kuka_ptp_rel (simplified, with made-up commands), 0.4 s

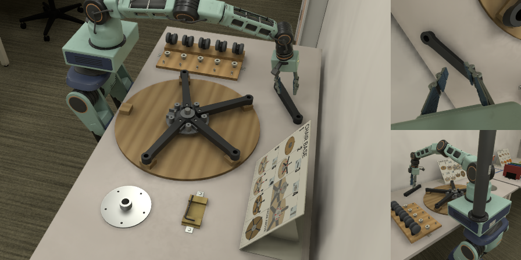R joints 11 74 36 43 -30 58 -75, 771 59 68, 20 16 -97, -98 8 -18, 50. Torso joints 388. Base. Camera 727 -1314 1116, -17 69 -70, 97 25 1

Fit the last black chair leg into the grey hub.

PTP_REL {A1 -0.67, A2 1.54, A3 1.52, A4 -1.29, A5 -4.70, A6 -0.50, A7 -22.31}
